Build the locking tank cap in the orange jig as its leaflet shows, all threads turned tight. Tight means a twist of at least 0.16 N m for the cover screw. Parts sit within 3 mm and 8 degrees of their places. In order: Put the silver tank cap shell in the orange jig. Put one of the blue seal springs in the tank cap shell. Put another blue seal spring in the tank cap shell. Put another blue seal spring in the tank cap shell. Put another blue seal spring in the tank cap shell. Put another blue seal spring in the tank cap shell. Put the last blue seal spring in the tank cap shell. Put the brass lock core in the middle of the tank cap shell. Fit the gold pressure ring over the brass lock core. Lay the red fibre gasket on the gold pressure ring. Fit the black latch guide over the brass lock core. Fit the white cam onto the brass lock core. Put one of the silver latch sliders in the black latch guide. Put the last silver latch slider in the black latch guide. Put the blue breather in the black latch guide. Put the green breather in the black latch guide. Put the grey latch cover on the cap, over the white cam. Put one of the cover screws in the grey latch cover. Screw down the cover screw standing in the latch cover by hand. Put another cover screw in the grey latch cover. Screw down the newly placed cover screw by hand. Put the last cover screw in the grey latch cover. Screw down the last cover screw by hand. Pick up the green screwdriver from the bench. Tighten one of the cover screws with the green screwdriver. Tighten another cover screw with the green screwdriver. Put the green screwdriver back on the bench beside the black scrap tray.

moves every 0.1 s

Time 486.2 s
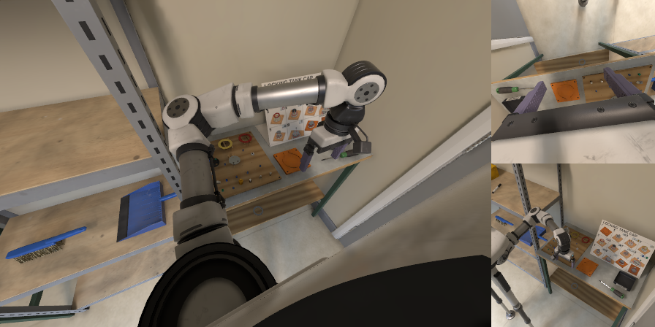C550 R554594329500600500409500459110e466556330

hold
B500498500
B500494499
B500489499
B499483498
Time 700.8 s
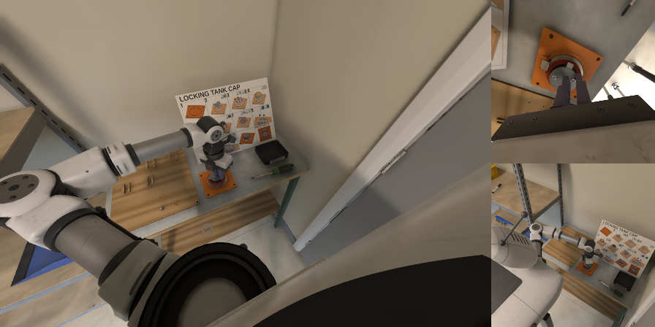C550 R473634345500600500593500463012e410563282

R500500500500447500500
R500500500500447500500e501497501
R500500500500447500500
R500500500500447500500
R500500500500447500500
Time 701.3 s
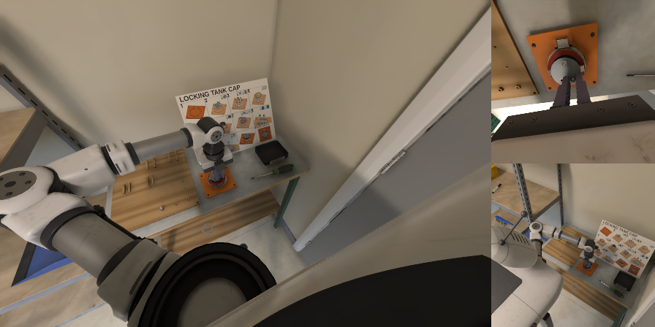C550 R473635345500600500583500556012e410561282

R500500500500447500500
R500500500500447500500
R500500500500447500500e502495501
R500500500500447500500
R500500500500447500500
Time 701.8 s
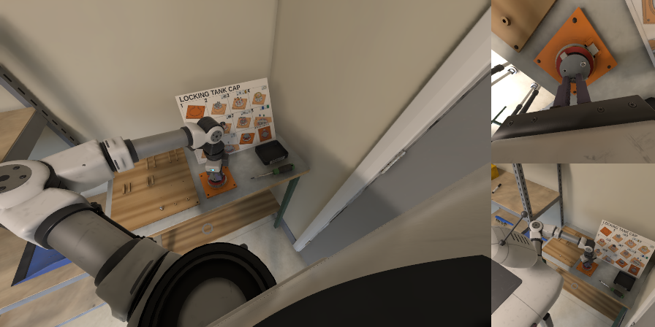C550 R473635345500600500499500600012e411557282

R500500500500450500500
R500500500500468500500
hold
R500500500
R500500500500500500488
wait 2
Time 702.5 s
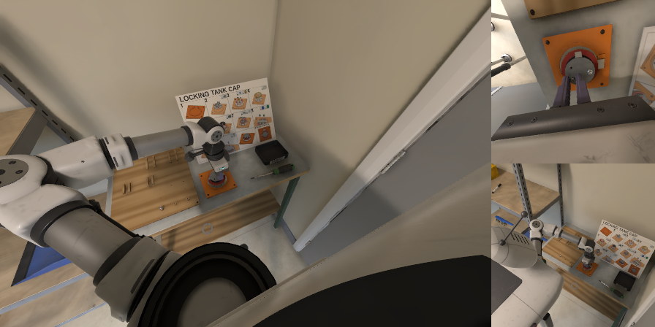C550 R473635345500600500453500588012e412554282

hold
hold
hold
hold
hold
R500500500500522500500
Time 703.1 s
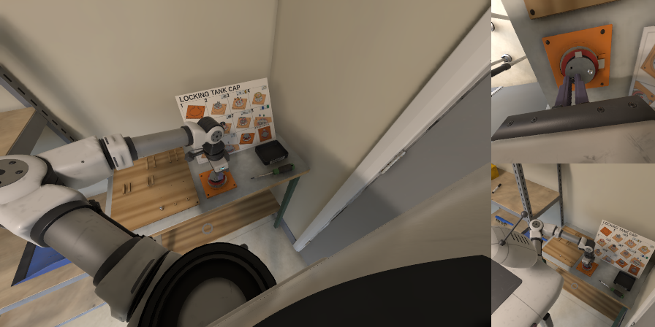C550 R473635345500600500453500588008e412555282

R500500500500544500500
R500500500500552500500e497510499
R500500500500553500500
R500500500500553500500
R500500500500553500500
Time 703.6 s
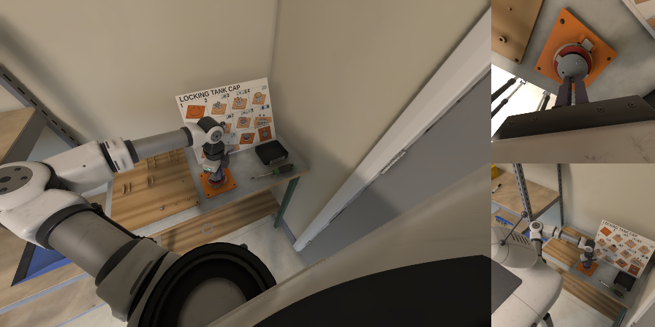C550 R473634345500600500540500592008e411559282

R500500500500553500500
R500500500500553500500
R500500500500553500500
R500500500500553500500
R500500500500553500500
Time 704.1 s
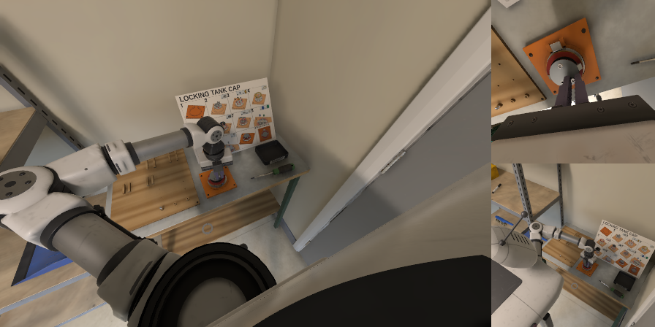C550 R473635345500600500598500518008e410561282

R500500500500554500500e499507500
R500500500500554500500
R500500500500553500500
R500500500500553500500
R500500500500553500500
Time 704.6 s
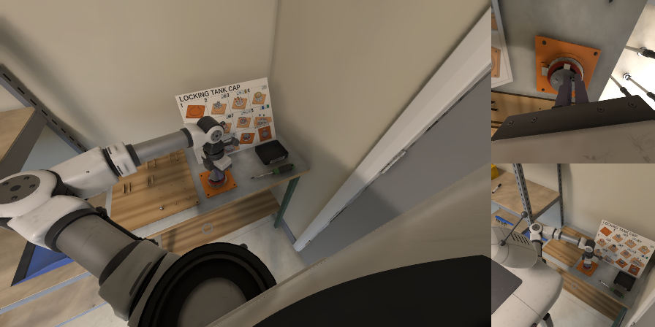C550 R473634345500600500569500428008e410564282

R500500500500553500500
R500500500500553500500
R500500500500553500500
R500500500500553500500
R500499500500553500500
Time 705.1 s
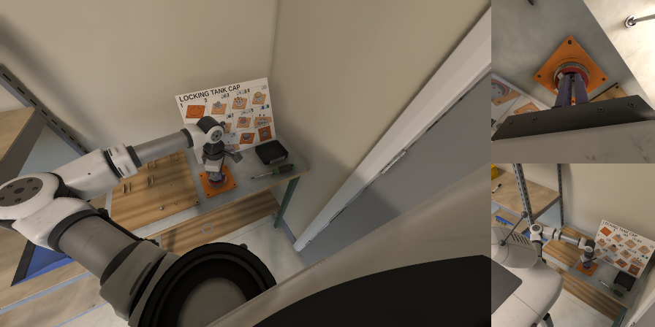C550 R473634345500600500478500402008e410566282

R500499500500553500500
R500499500500553500500
R500499500500553500500
R500499500500553500500
R500499500500554500500e499508500
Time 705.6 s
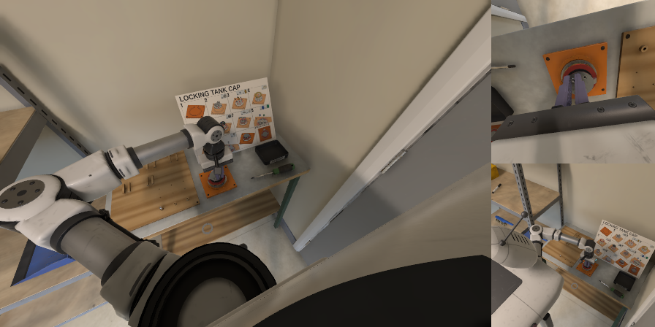C550 R473634345500600500407500464008e409567282

R500499500500554500500
R500500500500553500500
R500499500500553500500
R500499500500549500510
R500499500500531500504
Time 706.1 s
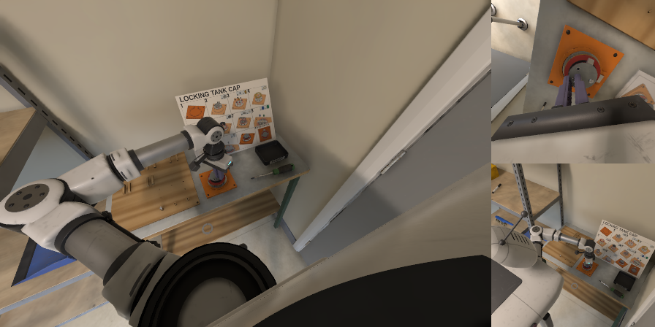C550 R473635345500600500417500556008e409570282

R500499500500512500500
hold
hold
hold
hold
hold
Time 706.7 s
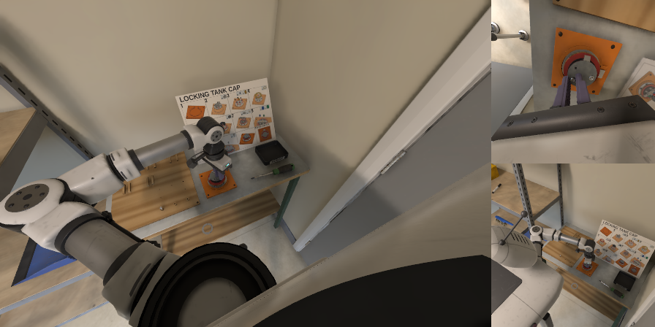C550 R473635345500600500424500565012e409570282

R500500500500478500500
R500500500500456500500
R500500500500448500500
R500500500500447500500
R500500500500447500500
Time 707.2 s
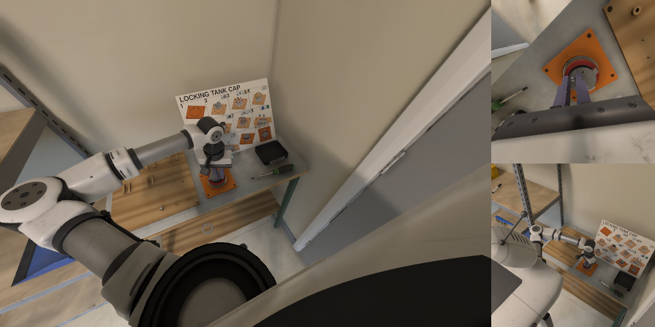C550 R473635345500600500401500490012e409569282

R500500500500447500500e500501500
R500500500500447500500
R500501500500447499500
R500500500500447500500
R500500500500447500500
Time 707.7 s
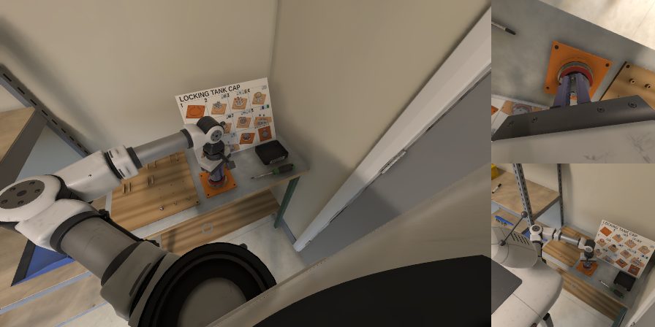C550 R473634345500600500453500412012e409567282

R500500500500447500500
R500500500500446500500
R500500500500446500500
R500500500500447500500e499500499
R500500500500447500500
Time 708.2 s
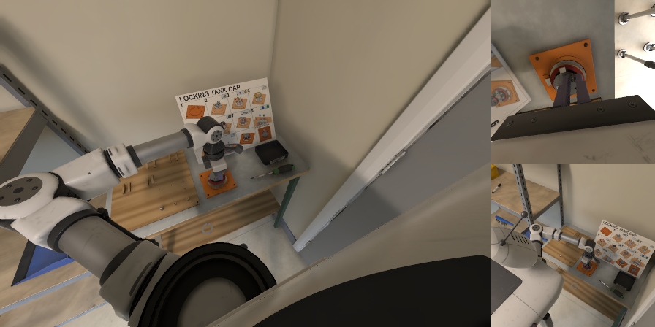C550 R473635345500600500548500412012e410565282

R500500500500447500500
R500500500500447500500
R500500500500447500500
R500500500500447500500
R500500500500447500500
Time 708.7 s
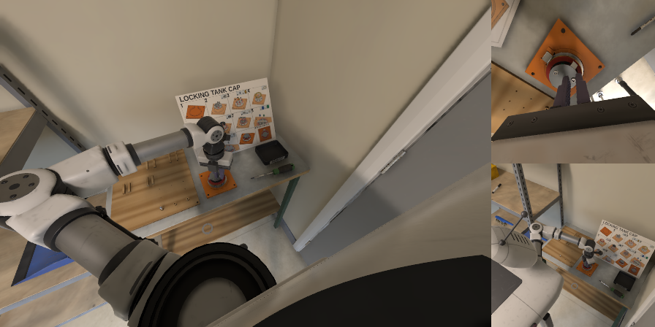C550 R473635345500600500600500491012e410563282

R500500500500447500500
R500500500500447500500e500496499
R500499500500447500500
R500499500500447500500
R500500500500447500500
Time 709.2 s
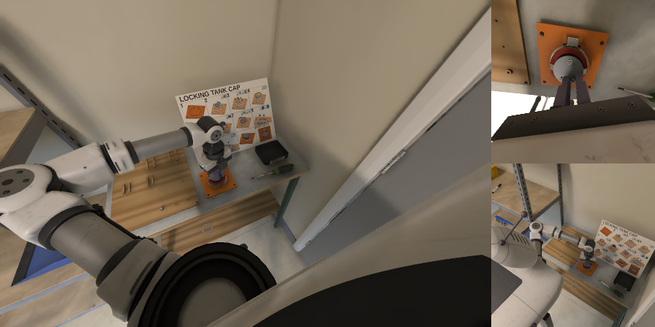C550 R473634345500600500563500578012e411560282

R501501500500447500500e501496501
R500500500500447500500
R500500500500447500500
R500500500500447500500
R500500500500450500500
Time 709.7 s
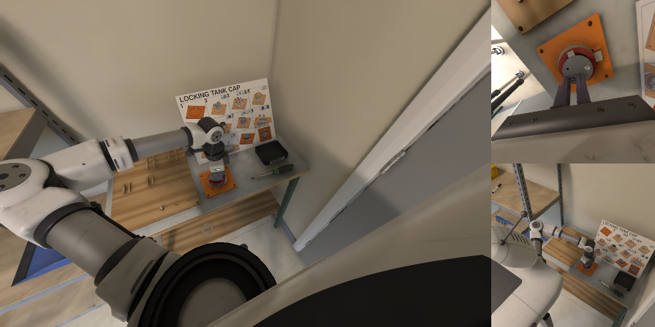C550 R473635345500600500471500596012e411557282

R500500500500468500500
hold
hold
R500500500500500500488
hold
hold
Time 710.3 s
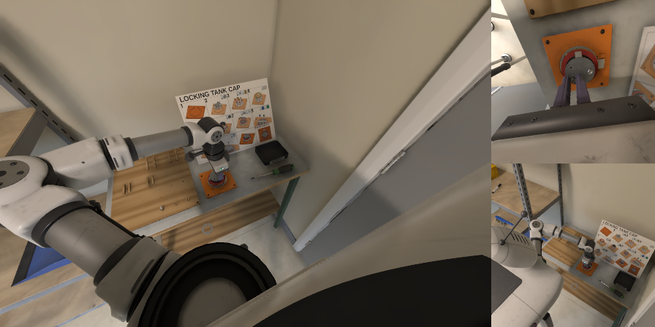C550 R473635345500600500453500588008e412555282

hold
hold
hold
R500500500500522500500
R500500500500544500500e498509500
R500500500500552500500
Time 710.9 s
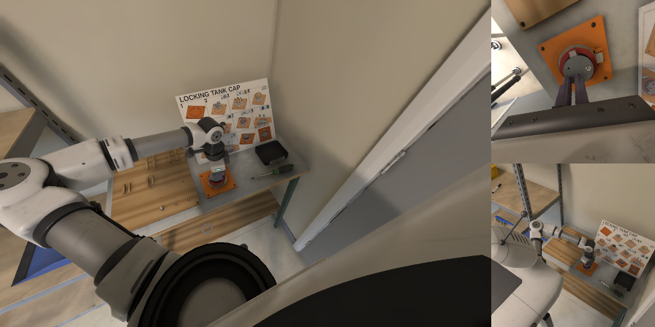C550 R473635345500600500483500598008e411557282

R500500500500553500500
R500500500500553500500
R500500500500553500500
R500500500500553500500
R500500500500553500500
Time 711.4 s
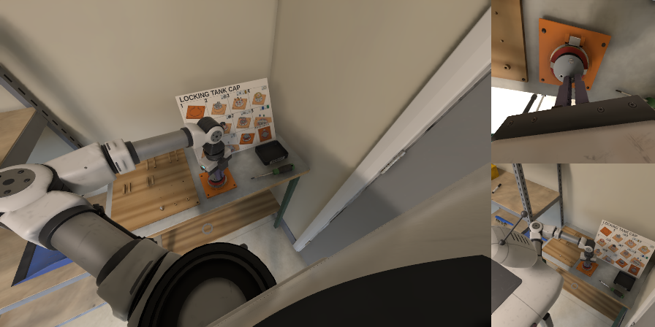C550 R473635345500600500572500569008e411560282

R500500500500553500500e499507500
R500500500500553500500
R500500500500554500500
R500500500501554500500
R500500500501553500500
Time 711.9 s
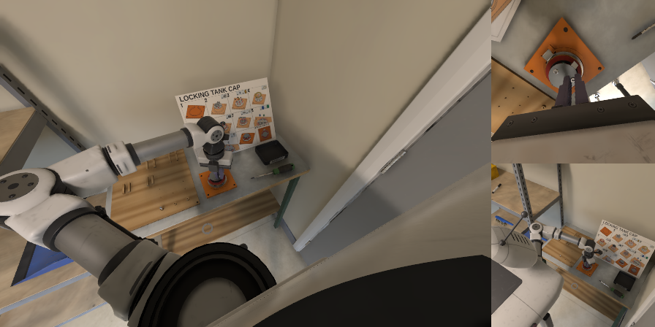C550 R473634345500600500598500478008e410563282

R500500500500553500500
R500500500500553500500
R500500500500553500500
R500500500500553500500e499507500
R500500500500553500500
